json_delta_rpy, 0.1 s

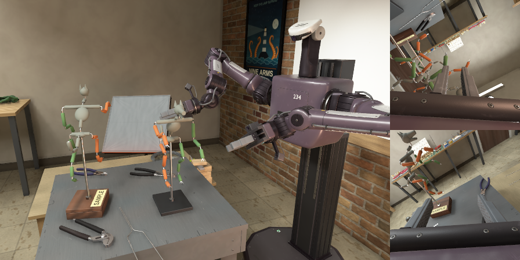R 603 -230 1019, 95 -19 -26, -28 -88 -39, 80. L 534 156 1000, 99 -1 -17, 10 82 56, 21. Base. Camera 1003 791 1281, -45 -85 -28, -88 47 0

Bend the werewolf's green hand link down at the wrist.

{"right": {"position": {"x": 0.1, "y": 0.3, "z": 0.0}}, "left": {"position": {"x": -2.4, "y": 1.4, "z": 0.9}, "grip": 0.56}}
